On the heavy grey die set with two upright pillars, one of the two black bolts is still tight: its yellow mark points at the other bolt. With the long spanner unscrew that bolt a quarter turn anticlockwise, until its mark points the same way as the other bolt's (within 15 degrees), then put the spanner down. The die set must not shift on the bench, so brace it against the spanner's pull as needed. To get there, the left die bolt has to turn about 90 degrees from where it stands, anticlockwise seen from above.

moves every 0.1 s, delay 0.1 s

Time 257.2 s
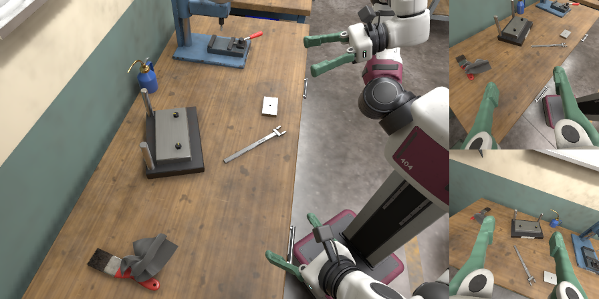C553 R552610401406533502503502600100e615601458 L537651308462559572577477559100e603656275

hold
R500498500 L500498500
R500492500e500492500 L500492500e500492500
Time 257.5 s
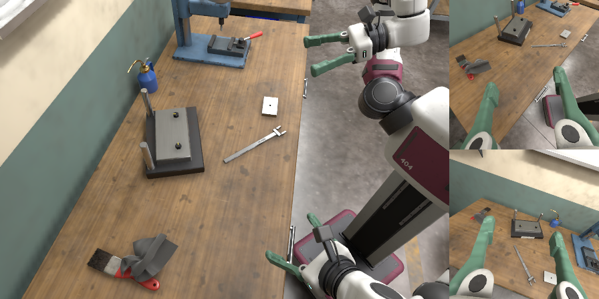C553 R552610401406533502503502600100e615601458 L537651308462559572577477559100e603656275

R500485500e499484500 L500484500e500484500
R501479500e501479500 L501478500e500479500
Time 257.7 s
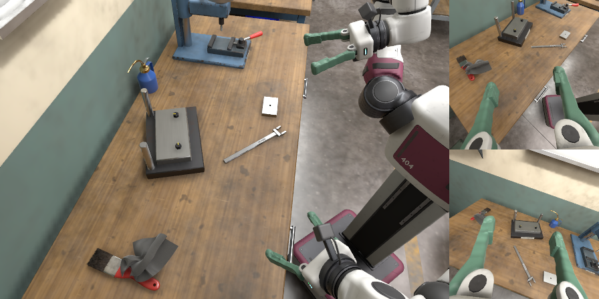C553 R552606401406533502503502600100e615597458 L536647308462559572577477559100e603652275

R501474500e503478499 L501475500e499476500
R501474500e502478499 L500475500e499476500
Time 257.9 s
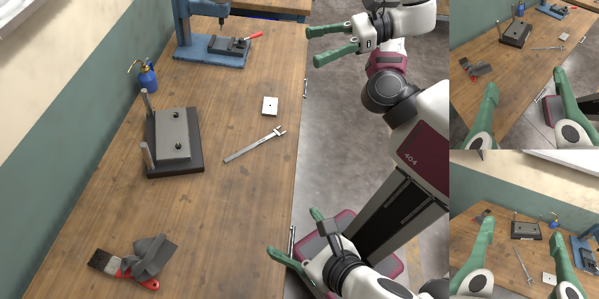C553 R552600401406533502503502600100e616592458 L537642308462559572577477559100e603647275

R500479500e500479500 L500479500e500479500
R500480500e500480500 L500480500e500480500
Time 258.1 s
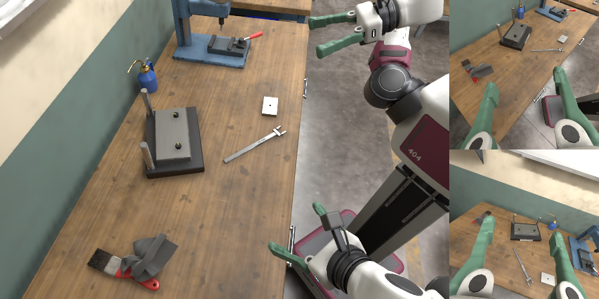C553 R552594401406533502503502600100e616588458 L537636308462559572577477559100e603642275

R500481500e500480500 L500481500e500481500
R500480500e500480500 L500480500e500480500
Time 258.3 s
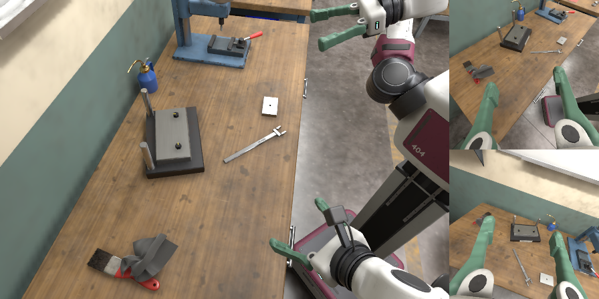C553 R552591401406534502503502600100e616583458 L537632308462559572577477559100e603638275

R500481500e499480500 L500481500e500481500
R500481500e499480500 L500481500e500481500
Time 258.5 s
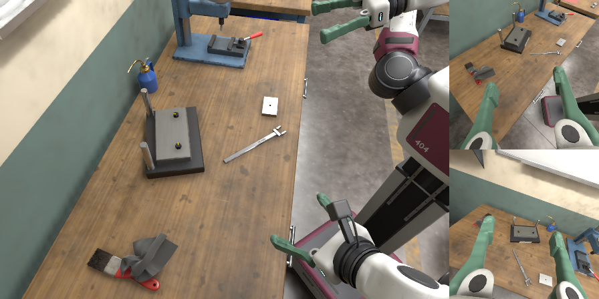C553 R552587401406533502503502600100e616579458 L537628308462559572577477559100e603633275

R500483500e498481501 L500483500e501483500
R500490500e497485501 L500489500e501488500
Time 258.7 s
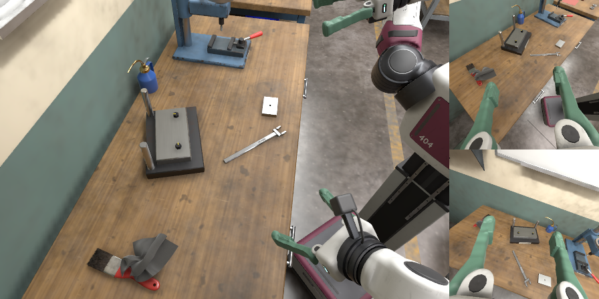C553 R552583401406533502503502600100e615574458 L537624308462559572577477559100e603629275

R500497500
hold
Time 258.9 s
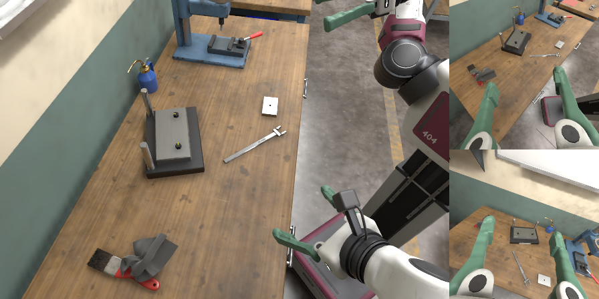C553 R552582401406533502503502600100e615572458 L537623308462559572577477559100e603628275

L500500500
hold
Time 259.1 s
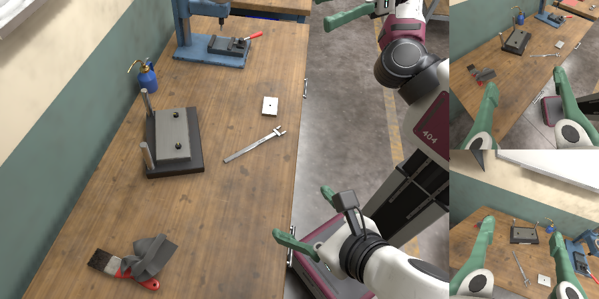C553 R552582401406533502503502600100e615573458 L536623308462559572577477559100e603628275

hold
hold
R500501499500499499500
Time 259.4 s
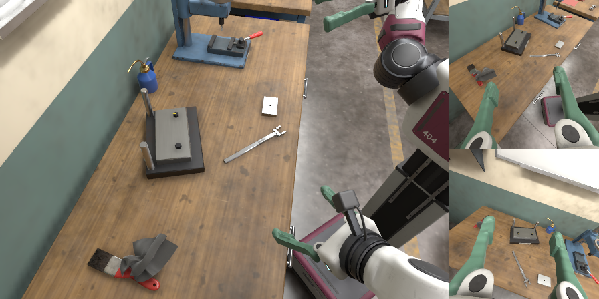C553 R552582401406533502503502600100e615573458 L537623308462559572577477559100e603628275

R500505496501498497500
R499509494502497495500
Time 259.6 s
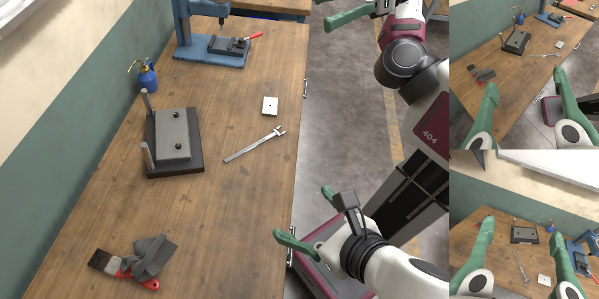C553 R552583401406535500501502600100e614573458 L537623308462559572577477559100e603628275

R499513491503496492500
R499517488503495489500
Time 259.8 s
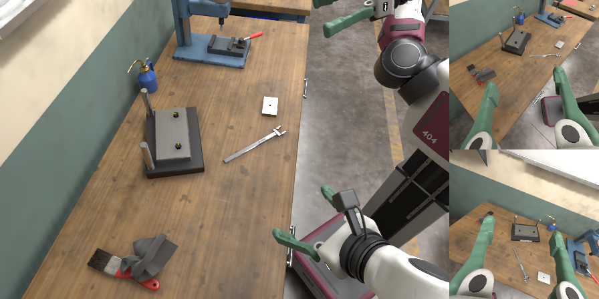C553 R552586399409541499498499600100e613571458 L537623308462559572577477559100e603628275

R500521486504493487500
R501525484504491485500
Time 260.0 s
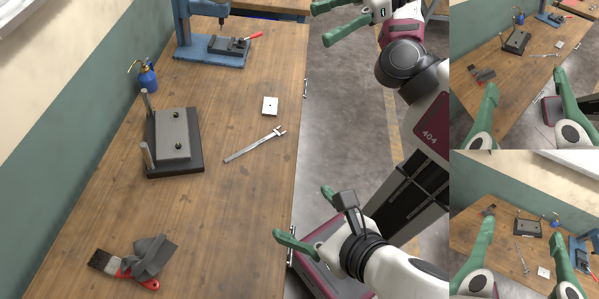C553 R552591396413550496493497600100e610570456 L537623308462559572577477559100e603628275

R503529483504490483500
R506531482503489481500
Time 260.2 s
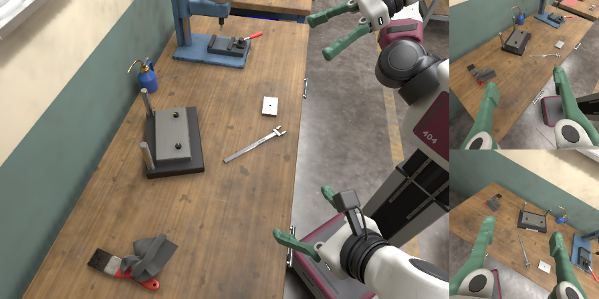C553 R552597392421561491485495599100e606569455 L537623308462559572577477560100e603628275

R509533481502488479500
R512534480501488476500
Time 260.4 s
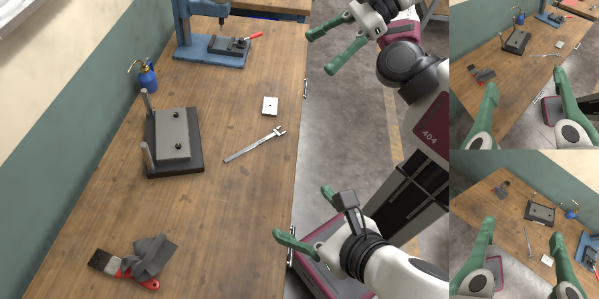C553 R554604388433573486476497597100e601568454 L537623308462559572577477560100e603628275

R516533480500487474500
R519531480498487474500
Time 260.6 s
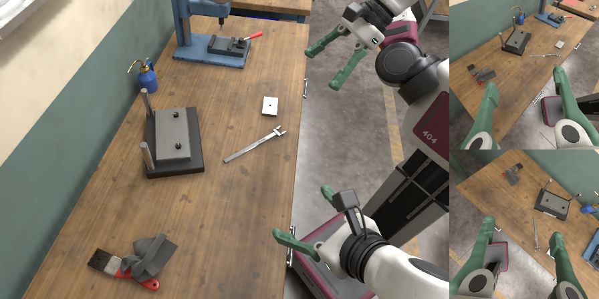C553 R558612383450584480466502594100e594568453 L537623308462559572577477560100e603628275

R521529480496488472500
R522526480494489471500
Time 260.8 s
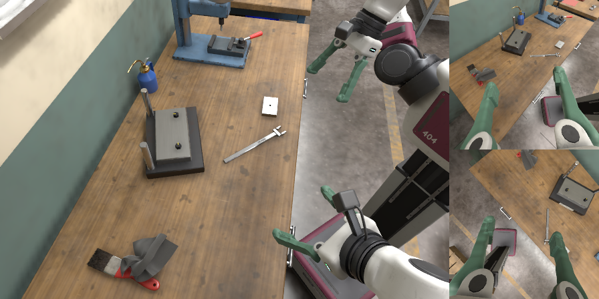C553 R562619379471592474459512590100e588569452 L537623308462559572577477560100e603628275

R523522480491490470500
R522517480488492470500
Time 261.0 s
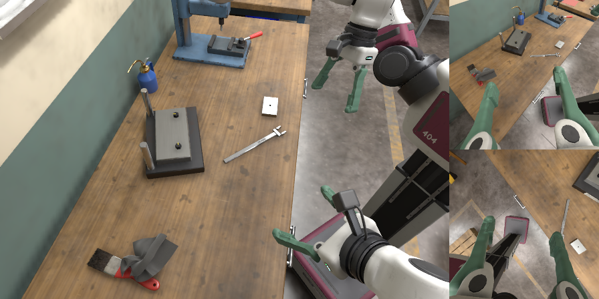C553 R568624374495594467457528586100e582572451 L537623308462559572577477560100e603628275

R518512481486496470500
R513508482485499470500
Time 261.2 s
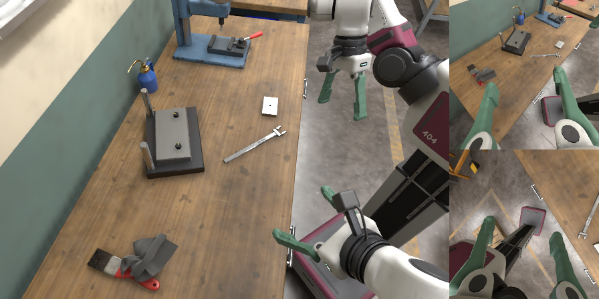C553 R572627370518589458463546581100e576578452 L537623307462559572577477560100e603628275

R507505483483502471500
R500504485482507472500
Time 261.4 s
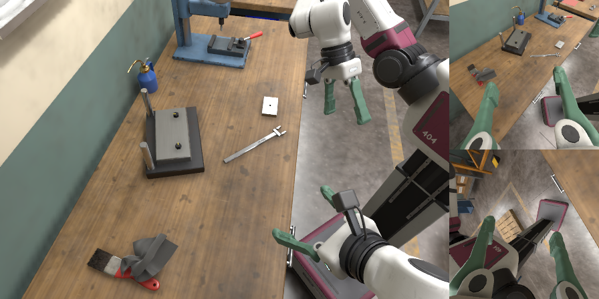C553 R573628366537576447477563574100e571584453 L537623308462559572577477560100e603628275

R491504488482511473500
R482507493483515475500
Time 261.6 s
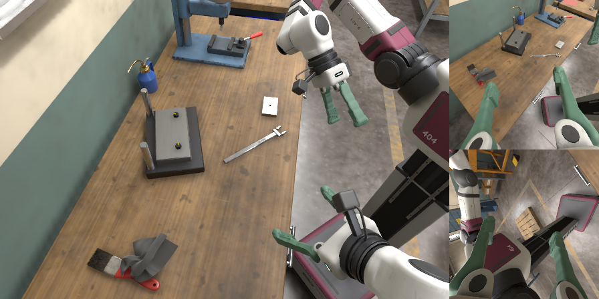C553 R572629363547559434497576565100e569591456 L537623307462559572577477560100e603628275

R475512498485519477500
R468518503488523478500
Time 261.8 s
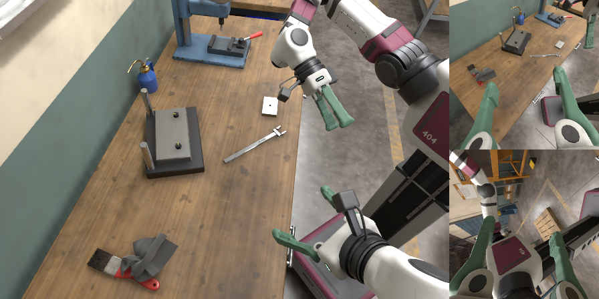C553 R566631363546541421521581554100e570600459 L536623308462559572577477559100e603628275

R461527510491528479500
R453539517496536479500e520525518
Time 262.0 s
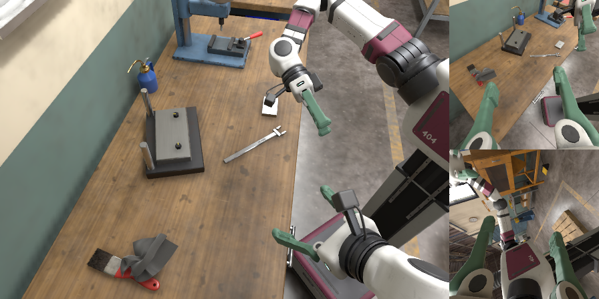C553 R557637365533528410545579541100e573605462 L536623308462559572577477559100e603628275

R447551523505542478500e522519516
R450555526513542477500e517511511
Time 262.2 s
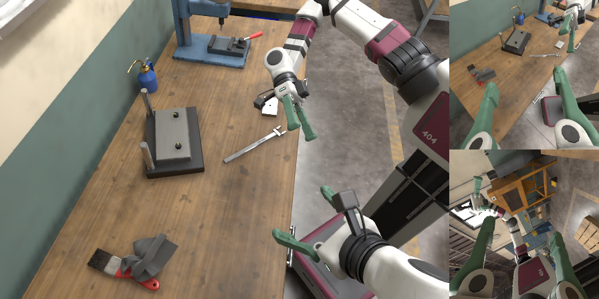C553 R545648371508526404569569524100e578610466 L537623308462559572577477559100e603628275

R458551525517538478500e511506506
R467546524519534479500e505502503
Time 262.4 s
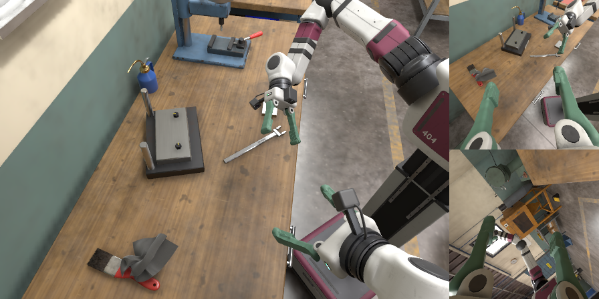C553 R536660377486538408584553509100e581611468 L537623308462559572577477559100e603628275

R475540524518530481500
R481536526517528482500
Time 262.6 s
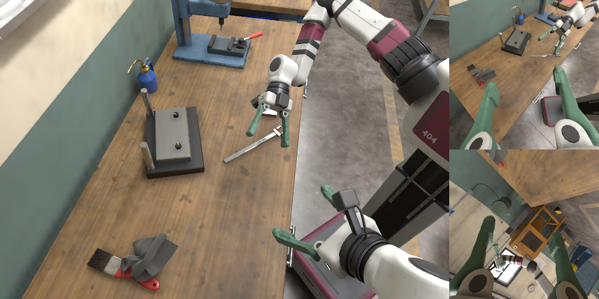C553 R530669383473553419592539494100e581611468 L537623308462559572577477559100e603628275

R488533529516527483500
R494529531516526485500
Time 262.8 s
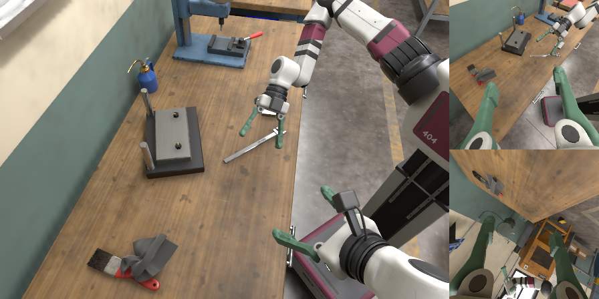C553 R528676389466566433594528479100e581611468 L537623307462559572577477559100e603628275

R498526532516524486500
R502523533515523487500
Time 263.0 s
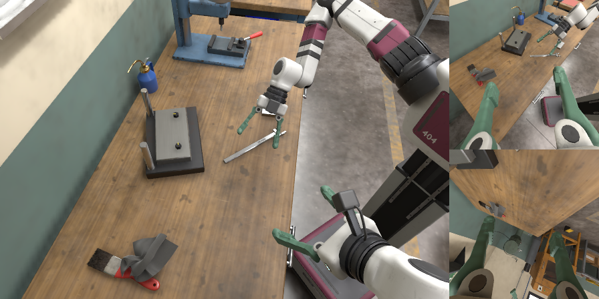C553 R527682396462577448591521464100e581611468 L537623308462559572577477559100e603628275

R506519533514521488500
R508516532514519489500e497496498
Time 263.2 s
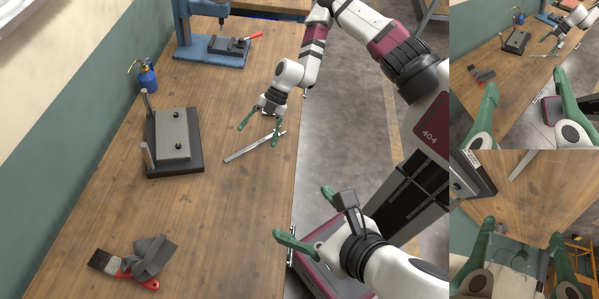C553 R528687404462585463586517451100e581609468 L537623308462559572577477559100e603628275

R509513530514517491500e500504501
R512510528513516492500e499501500
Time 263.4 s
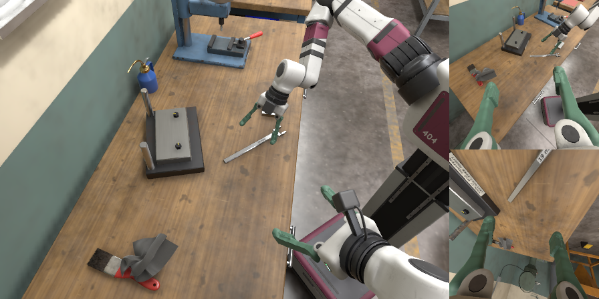C553 R530690410465591477580517442100e581611468 L537623307462559572577477559100e603628275

R512508526511514493500e498498499
R511505523510512494500e499498499
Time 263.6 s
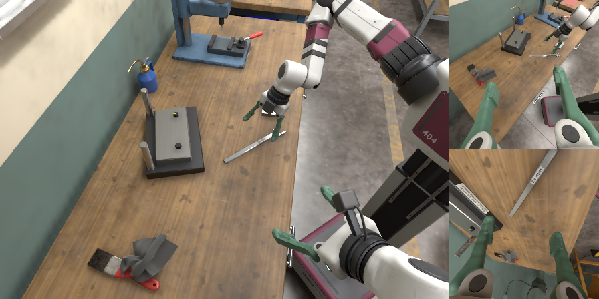C553 R533692416468594489574518435100e581610468 L537623308462559572577477559100e603628275

R510503520509510495500
R509502516508508496500
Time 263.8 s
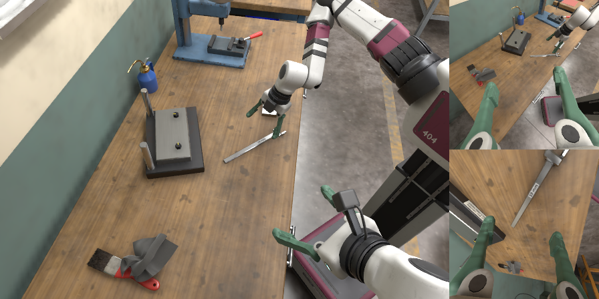C553 R535693421471596498569519430100e581610468 L537623308462559572577477559100e603628275

R508501513507506497500
R506500510505505498500
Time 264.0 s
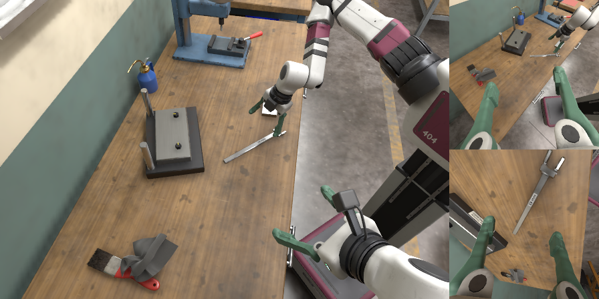C553 R537693424473596504566522428100e580609467 L537623308462559572577477559100e603628275

R504500506503503499500
R502500503502501499500
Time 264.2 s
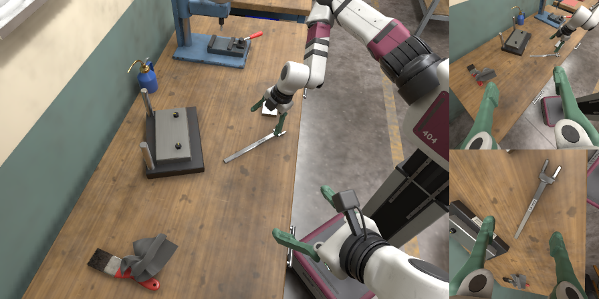C553 R538693425474596507564523427100e580609467 L537623308462559572577477559100e603628275

hold
hold
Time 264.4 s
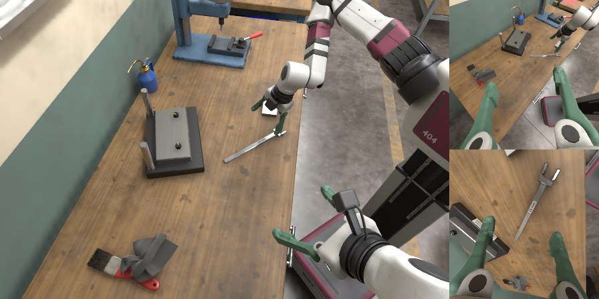C553 R538693426475596508564523427100e580609467 L537623308462559572577477559100e603628275

R497505500500502499492
R496511499499503497473
